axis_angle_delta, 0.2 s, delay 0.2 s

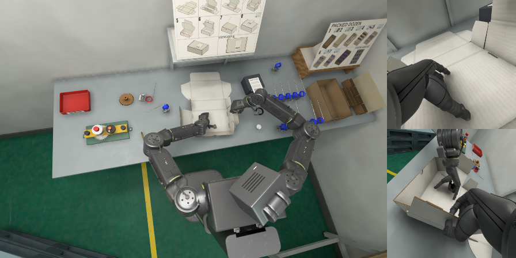R 497 -166 126, -11 -9 -99, 24 96 -11, 1, tips 13 24 93, 17 37 86, 6 38 53, -9 39 52, -18 35 43. L 508 -25 11, -4 -41 -91, -99 11 0, 61, tips 14 11 103, 13 -88 104, 6 -37 62, -9 -34 56, -18 -33 50. Base. Camera 142 246 1133, 27 -14 -95, -16 -98 9

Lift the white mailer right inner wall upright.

right position: 2.3 0.6 4.4; rotation: 0.36 -0.81 0.46 2.9; gripper: 0.7; thumb: 0.0 -0.5 -0.2; index: -0.1 0.5 0.0; middle: 0.0 0.0 0.1; ring: 0.0 0.0 0.1; little: 0.0 0.0 0.0
left position: 0.0 -0.1 -1.1; rotation: 0.77 0.22 0.60 0.4; gripper: 4.6; thumb: -0.4 -1.1 0.2; index: -0.2 1.3 0.2; middle: 0.0 0.0 -0.1; ring: 0.0 -0.1 0.0; little: 0.0 0.0 0.0
base: 0.0 0.0 0.0
